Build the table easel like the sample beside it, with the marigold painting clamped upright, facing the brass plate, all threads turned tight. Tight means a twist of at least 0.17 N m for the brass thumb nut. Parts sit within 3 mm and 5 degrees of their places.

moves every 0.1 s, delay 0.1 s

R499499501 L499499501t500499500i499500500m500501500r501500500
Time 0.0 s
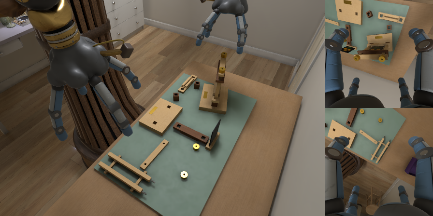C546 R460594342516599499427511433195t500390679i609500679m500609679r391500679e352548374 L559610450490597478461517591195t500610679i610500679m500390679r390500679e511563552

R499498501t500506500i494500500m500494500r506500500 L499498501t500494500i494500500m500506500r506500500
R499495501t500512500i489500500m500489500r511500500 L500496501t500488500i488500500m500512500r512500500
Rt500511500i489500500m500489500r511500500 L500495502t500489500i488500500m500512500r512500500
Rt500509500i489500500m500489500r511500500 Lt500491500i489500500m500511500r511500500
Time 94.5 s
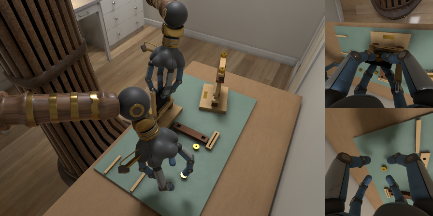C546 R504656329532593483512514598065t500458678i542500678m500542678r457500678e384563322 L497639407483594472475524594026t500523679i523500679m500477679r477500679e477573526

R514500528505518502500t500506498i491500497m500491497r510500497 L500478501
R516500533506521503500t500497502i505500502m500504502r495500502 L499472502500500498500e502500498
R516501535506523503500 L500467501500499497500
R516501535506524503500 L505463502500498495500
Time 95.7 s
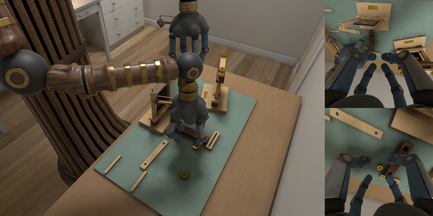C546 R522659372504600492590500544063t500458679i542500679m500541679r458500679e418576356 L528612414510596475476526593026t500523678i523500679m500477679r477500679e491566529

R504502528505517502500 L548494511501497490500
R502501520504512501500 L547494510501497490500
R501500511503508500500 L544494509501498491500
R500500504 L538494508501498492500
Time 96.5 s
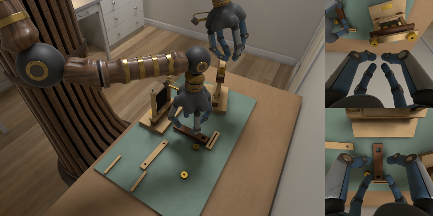C546 R524660384500600499598500520063t500458679i542500679m500541679r458500679e423575360 L563608422532592480476529593026t500523678i523500679m500477679r477500679e500559531

hold
hold
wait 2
L498499499
R498500498 L497499498
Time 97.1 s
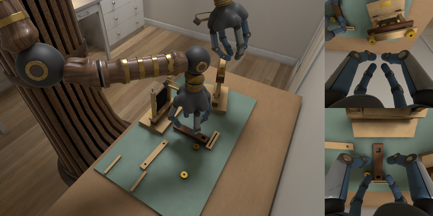C546 R524660384500600500598500520063t500458679i542500679m500541679r458500679e423575360 L564608422533592479476529593026t500523678i523500679m500477679r477500679e500559531

hold
R498499499
hold
hold
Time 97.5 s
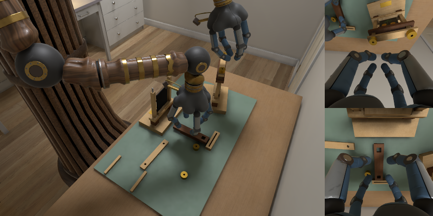C546 R523660384500600500598500520063t500458679i542500679m500541679r458500679e422576360 L563608422533592479476529593026t500523678i523500679m500477679r477500679e500559531

R499504499
R499510499
R499515500
R499518500
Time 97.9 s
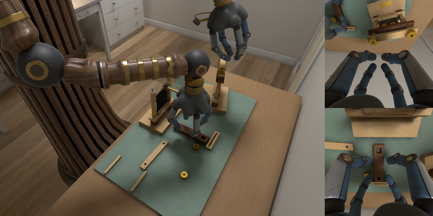C546 R523664384500600499598500520063t500458679i542500679m500541679r458500679e423575361 L563608422533592479476529593026t500523678i523500679m500477679r477500679e500559531

R499516500
R498513499
R498510499
R498508500
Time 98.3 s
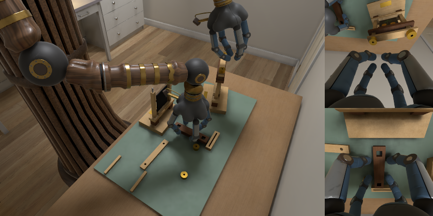C546 R523671383500600500598500520063t500458679i542500679m500541679r458500679e424575361 L563608422533592479476529593026t500523678i523500679m500477679r477500679e500559531

R499506500
R499503500
hold
hold
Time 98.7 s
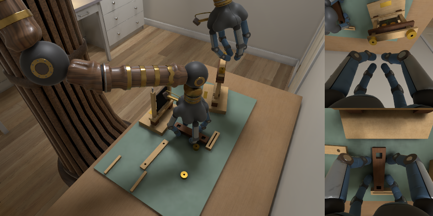C546 R523673384500600500598500520063t500458679i542500679m500541679r458500679e425575362 L563608422533592479476529593026t500523678i523500679m500477679r477500679e500559531

Rt500506500i495500500m500495500r505500500
hold
Rt500506500m500495500r505500500
Rt500506500i495500500m500495500r505500500
Rt500506500i495500500m500495500r505500500
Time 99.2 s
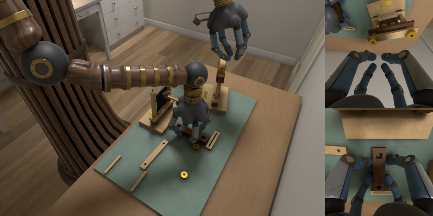C546 R523673384500600499598500520052t500465679i537500679m500536679r463500679e425575362 L563608422533592479476529593026t500523678i523500679m500477679r477500679e500559531

Rt500506500m500495500r505500500
Rt500502499i499499500m500499500r501500500
Rt500506497i493498497m499493497r507501497
R499500500t500510495i486498494m499486493r513501494
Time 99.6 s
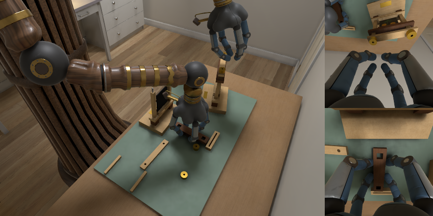C546 R523673384500600500598500520047t500468680i535501679m501534680r466499679e425575362 L563608422533592479476529593026t500523678i523500679m500477679r477500679e500559531

Rt500513494i481498491m499481491r517501492
Rm498483492r515502493
Ri484494493m496486494r512505495
Ri488491495m493489495r511507495
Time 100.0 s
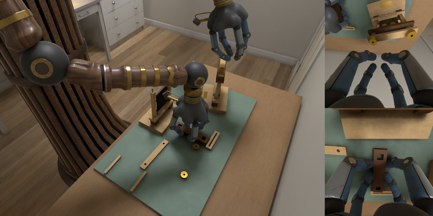C546 R524673384500600500598500520038t500471678i529506676m504528676r471496676e425575362 L563608422533592479476529593026t500523678i523500679m500477679r477500679e500559531

Ri489489495r511508495
hold
R499496500i488487495m492489495r511509495e504495496 L498497500
R499490500e504489496 L498490500e503489499
R499482499i488486495m490489495r511510495e504482498 L498482499e504481499
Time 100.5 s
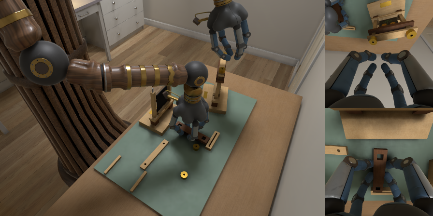C546 R524671384500600499598500520038t500470678i530505677m504528677r471496677e425573361 L563606422533592479476529593026t500523678i523500679m500477679r477500679e500557531

R498478499e503478499 L498478499e503478498
R498480500i488486494r511511495e504477499 L498480500e501479498
R499486500e505483499 L499486500e501485498
Rm489489495r511512495
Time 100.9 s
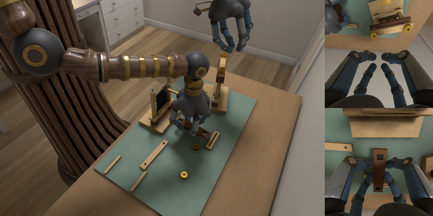C546 R523663384500600499598500520038t500470678i530505677m504529677r471497677e425565361 L563598422533592479476529593026t500523678i523500679m500477679r477500679e500549531

hold
Rm488489495r511513495
hold
Rt501512494m487489494
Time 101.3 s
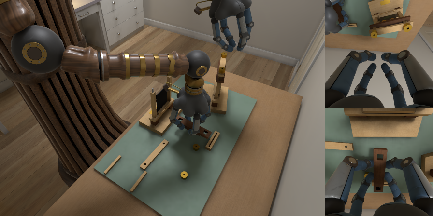C546 R524663384500600500598500520039t500471678i530505677m504529677r471497677e425565361 L563598422533592479476529593026t500523678i523500679m500477679r477500679e500549531

R497497500500501500500
R496493501500504500500
R495487503500508500500
R494477506500514500500
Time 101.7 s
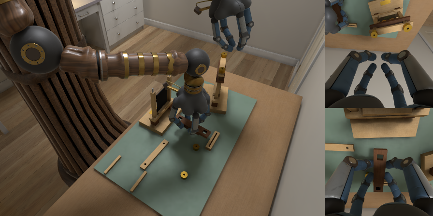C546 R523660384500600500599500514039t500471678i530505677m504529677r471497677e423566362 L563598422533592479476529593026t500523678i523500679m500477679r477500679e500549531

R491469508500519500500
R490465508500522500500
R489464509500523500500
R489464510499523500500
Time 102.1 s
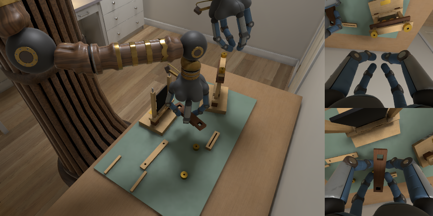C546 R519645388500600500598500482039t500471678i530505677m504529677r471497677e416569367 L563598422533592479476529593026t500523678i523500679m500477679r477500679e500549531

R489463510499523501500
R489463509500523501500
R489464509500523500500e498501504
R489464509500523500500
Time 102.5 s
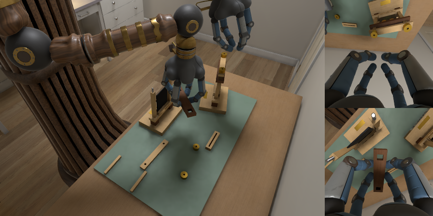C546 R515629392501600499586499449039t500471678i530505677m504529677r471497677e412571372 L563598422533592479476529593026t500523678i523500679m500477679r477500679e500549531

R488466510500523501500
R486472512500523501500 L498499500
R484479515500523500500
R480488519500523500500
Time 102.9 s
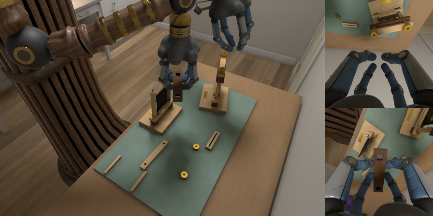C546 R509617397500600500563500422039t500471678i530505677m504529677r471497677e410572377 L563598422533592479476529593026t500523678i523500679m500477679r477500679e500549531

R477496521500522501500
R476503521500521501500
R479506519500518500500
R485505514500512500500t501512494
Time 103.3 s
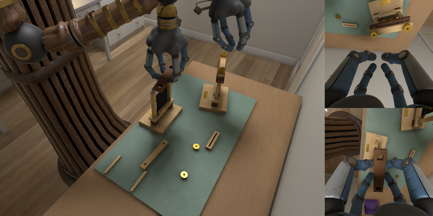C546 R500617406500600500535500406039t500471678i530505677m504529677r471497677e401574387 L563598422533592479476529593026t500523678i523500679m500477679r477500679e500549531

R490503508499507500500t501512494
Rt501512494
Rt501512494
Rt501512494
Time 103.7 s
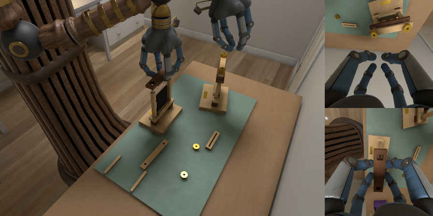C546 R498618408500600499529499404039t500471678i530505677m504529677r471497677e399575390 L563598422533592479476529593026t500523678i523500679m500477679r477500679e500549531

Rt501512494
Rt501512494
R498501500t501512494
R499504500501501500500t501512494
R499507500t501512494
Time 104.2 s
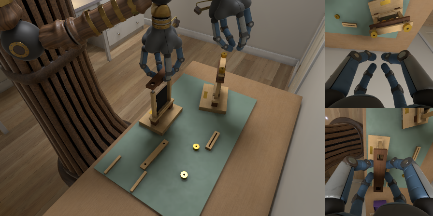C546 R498619409499600499529499404039t500471678i530505677m504529677r471497677e399575390 L563598422533592479476529593026t500523678i523500679m500477679r477500679e500549531

R499508500500502500500t501512494
R500509500t501512494
R500510500499501500500t501512494
R499509501500502500500t501512494
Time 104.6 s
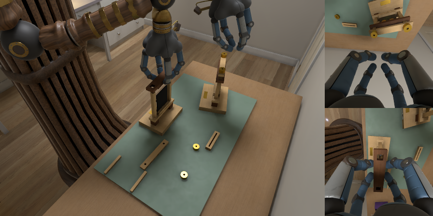C546 R498623409499600499526500404039t500471678i530505677m504529677r471497677e398575390 L563598422533592479476529593026t500523678i523500679m500477679r477500679e500549531

R499509501t501512494
R499509500t501512494
R498508499500500500500t501512494
R498508500t501512494
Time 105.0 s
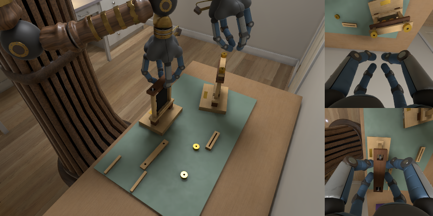C546 R498627409499600500525500403039t500471678i530505677m504529677r471497677e398575391 L563598422533592479476529593026t500523678i523500679m500477679r477500679e500549531

R498509500t501512494
R498509500t501512494
R498508500t501512494
R499508500t501512494
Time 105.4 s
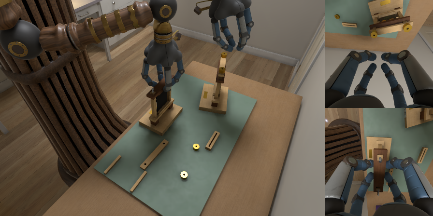C546 R498632409498600500525500403039t500471678i530505677m504529677r471497677e397575391 L563598422533592479476529593026t500523678i523500679m500477679r477500679e500549531

R499507499t501512494
R499505499t501512494
R498503499t501512494
Rt501512494
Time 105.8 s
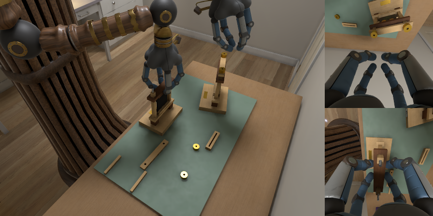C546 R498635409498600500525500403039t500471678i530505677m504529677r471497677e397575392 L563598422533592479476529593026t500523678i523500679m500477679r477500679e500549531

Rt501512494m487488495
Rt501512494
Rt501512494
Rt501508496i492495497m496492497r507504497
Rt500502499i498498499m498498499r502502499
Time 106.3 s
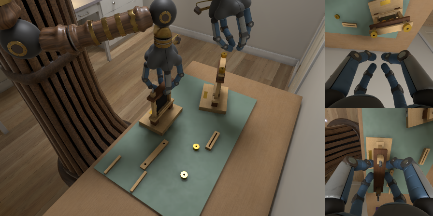C546 R498635409499600499525500403039t500471678i530505677m504529677r471497677e396575392 L563598422533592479476529593026t500523678i523500679m500477679r477500679e500549531

Rt500499500i501500500m500501500r499500500
Rt500498500i501499500m499502500r498501500
Rt500498500i502499500m499502500r497501500
Rt500498500i502498500m499502500r497501500
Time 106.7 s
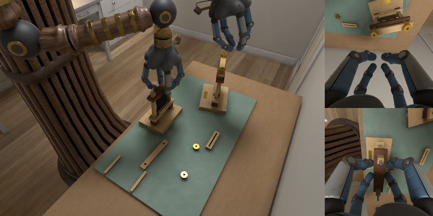C546 R498635409499600499525500403043t500468678i532507677m505531677r469496677e396575392 L563598422533592479476529593026t500523678i523500679m500477679r477500679e500549531

R499500500t500492500i508497501m498508501r492502501
Rt500489500i511495501m497510501r490503501
Rt500492500i509495501m497508501r492502501
Ri503497501r496502501
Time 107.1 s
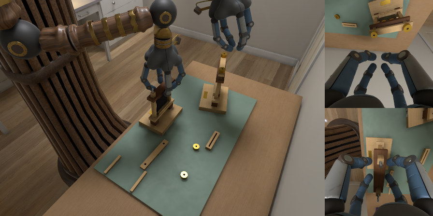C546 R498635409499600499525500403062t500458678i541502678m502540678r460499678e397575392 L563598422533592479476529593026t500523678i523500679m500477679r477500679e500549531

Rm498501501
hold
hold
R498495499
R498490499
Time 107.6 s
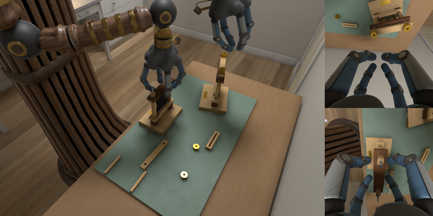C546 R498634409499600499525500403063t500458678i541501679m500541679r459500678e396575392 L563598422533592479476529593026t500523678i523500679m500477679r477500679e500549531

R499483499
R499478498
R498485498
hold
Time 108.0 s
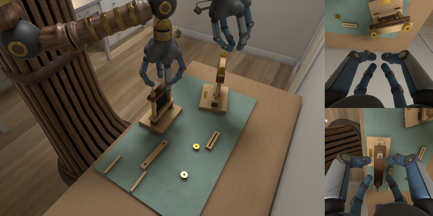C546 R498627409499600499525500403063t500458678i541501679m500541679r459500678e397575391 L563598422533592479476529593026t500523678i523500679m500477679r477500679e500549531

hold
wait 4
R498497498t500501500i498499500m500497499r501500500
R497485491499501498500t500504500i496499500m500496499r504500500
R495471482499501496500m500497500
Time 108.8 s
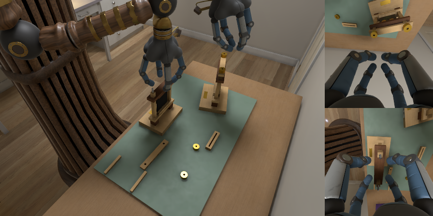C546 R498626408499600499525500403062t500459678i540500679m500540679r459500678e397575392 L563598422533592479476529593026t500523678i523500679m500477679r477500679e500549531

R493465473499501496500t500501500i500501500m500501500r500500501e492500502
R492466468499502495500t500502500i495500499m500495499r504500499e493500500
R490471459498502495500t500500501i499500500m500499500r501500500
R490483456498502495500t500502500i496500499m500496499r505500499
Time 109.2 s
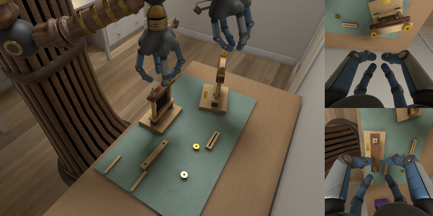C546 R496611396507600498522497403055t500462678i537500678m500537678r462500678e391575394 L563598422533592479476529593026t500523678i523500679m500477679r477500679e500549531

R490497456498502495500t500507497i490500496m500491496r511500496
R490506456498502495500t500501500i501500501m500501501r499500501
R491515462498502495500
R492524469498502495500
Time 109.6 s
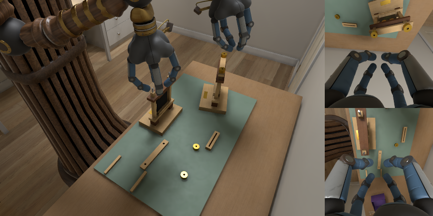C546 R493611377514599496519494402048t500465678i533500677m500533677r467500677e384575399 L563598422533592479476529593026t500523678i523500679m500477679r477500679e500549531

R493534476498502495500
R494541482498502495500r499500500
R495546485498502494500i501500500
R496548487498502494500
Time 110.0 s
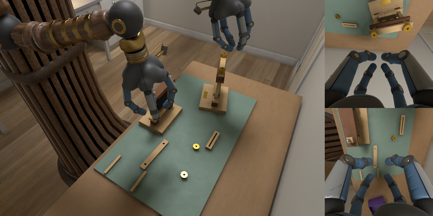C546 R491627367521598494516490402054t500463679i537500679m500537679r463500679e377574405 L563598422533592479476529593026t500523678i523500679m500477679r477500679e500549531

R496548489498502494500
R496546489498501495500e490499501
R496538490499501495500e493500497
R497530493499501496500
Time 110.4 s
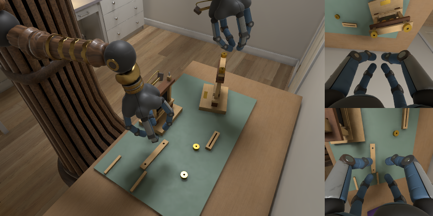C546 R490647361528596491513487402054t500463679i537500679m500537679r463500679e373573406 L563598422533592479476529593026t500523678i523500679m500477679r477500679e500549531

R497521496499501497500
R498513498
hold
R499501500500500499500
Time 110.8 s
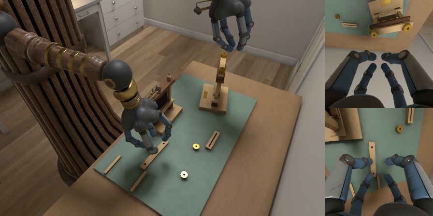C546 R489656359531595490511486402054t500463679i537500679m500537679r463500679e372573406 L563598422533592479476529593026t500523678i523500679m500477679r477500679e500549531

hold
hold
R500502499501500502500
R500506499502500506500
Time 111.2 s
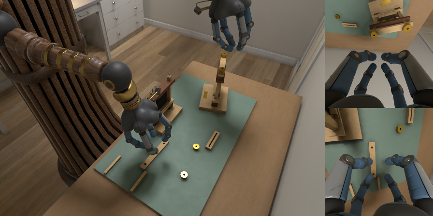C546 R489656359531595491511486402054t500463679i537500679m500537679r463500679e373573406 L563598422533592479476529593026t500523678i523500679m500477679r477500679e500549531

R501512499503500510500
R502517499504500514500
R501520499505500516500
R501520499505500515500
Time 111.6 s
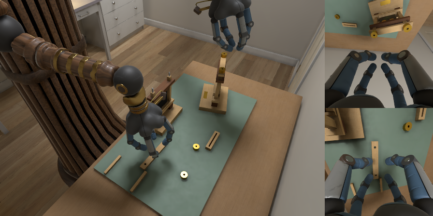C546 R490662359515599495513493401054t500463679i537500679m500537679r463500679e385575396 L563598422533592479476529593026t500523678i523500679m500477679r477500679e500549531

R500518499504500511500
R499515499502500507500
R499513500501500503500
R498511501
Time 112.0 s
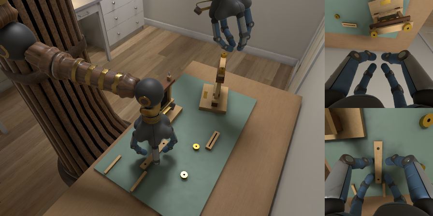C546 R490671359499600499513499401054t500463679i537500679m500537679r463500679e393575389 L563598422533592479476529593026t500523678i523500679m500477679r477500679e500549531

R499507500
R500504500
hold
R499501500
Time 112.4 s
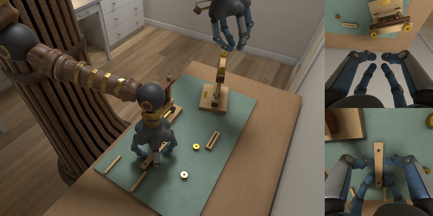C546 R490673359500600499513499401054t500463679i536500679m500537679r462500679e394575389 L563598422533592479476529593026t500523678i523500679m500477679r477500679e500549531

Rt500505500i495500500m500495500r505500500
hold
Rt500505500m500494500r506500500
Rt500505500i495500500m500494500r506500500
Rt500505500i495500500m500494500r506500500
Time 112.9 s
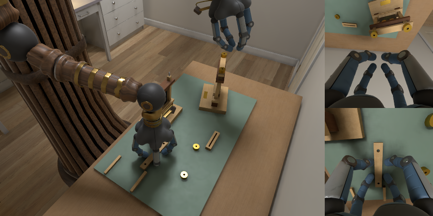C546 R490673359499600499513499401044t500469679i532500679m500532679r466500679e394575389 L563598422533592479476529593026t500523678i523500679m500477679r477500679e500549531

Rt500505500i495500500m500494499r506500499
Rt500505500i495500500m500494500r507500499
Rt500499500i495500500m500497500r507500499
Rt500501500i499500500m500499500r501500500
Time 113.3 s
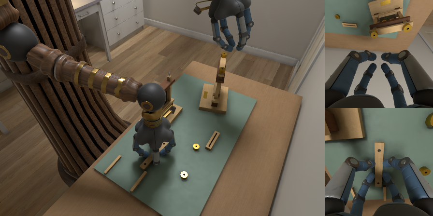C546 R490673359499600499514500401033t500474679i528500679m500526679r471500679e394575389 L563598422533592479476529593026t500523678i523500679m500477679r477500679e500549531

Rt500504498i495500497m500495497r504501497
Rt500508496i492500495m500491495r508501495
Rt500509496i490499495m499489495r510501495
R498501499m498491496r508501497
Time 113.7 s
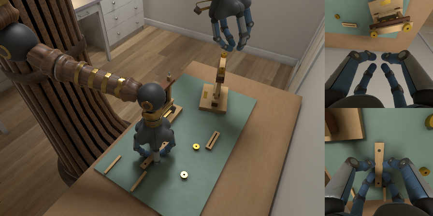C546 R490673359500600500513500401030t500475678i525502678m502524678r474499677e394575389 L563598422533592479476529593026t500523678i523500679m500477679r477500679e500549531

Rt500507497i493496497r506502498
Rt500506497r505503498
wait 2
R498495499t500507497i493495497m496493496r505504498
R498487500
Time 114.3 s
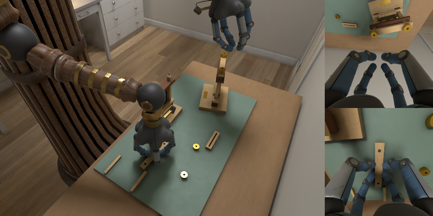C546 R490673359500600499513499401025t500477677i523501677m502521677r476499677e393575389 L563598422533592479476529593026t500523678i523500679m500477679r477500679e500549531

R499475502t500504499i495499498m498495498r505501498
R500464505500499500500t500503499i495500498m499495498r506501497
R500455508500498500500
R500449510r506502497
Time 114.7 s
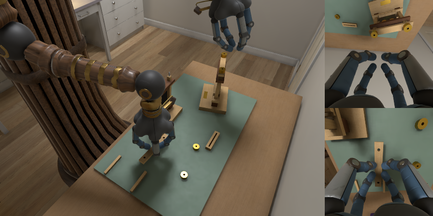C546 R490658361500600499515499401022t500478677i521502676m502520676r477498677e390575392 L563598422533592479476529593026t500523678i523500679m500477679r477500679e500549531

R501447511500498501500
R501447511501498501500
R501447511501498501500
R501447511500498501500
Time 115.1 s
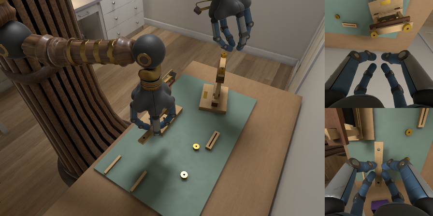C546 R491634366500600500518500402022t500478677i521502676m502520676r477498677e390575392 L563598422533592479476529593026t500523678i523500679m500477679r477500679e500549531

R502449513500498500500i496498498
R502453516
R503463525501498501500
R504474534
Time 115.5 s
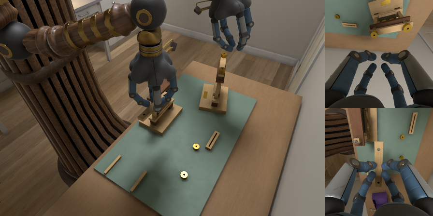C546 R492615374500600500520500402022t500478677i521502676m502520676r477498677e393575390 L563598422533592479476529593026t500523678i523500679m500477679r477500679e500549531

R506486543500498501500
R507496549500498501500
R507505551500498500500
R506510548501498500500
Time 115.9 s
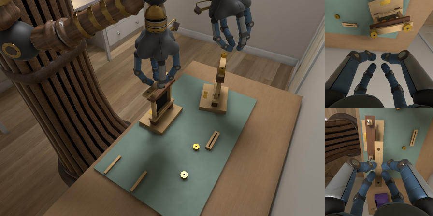C546 R495612394499600499523499403022t500478677i521502676m502520676r477498677e396575390 L563598422533592479476529593026t500523678i523500679m500477679r477500679e500549531

R504511537
R502509523501499499500
R500505510
R499501503
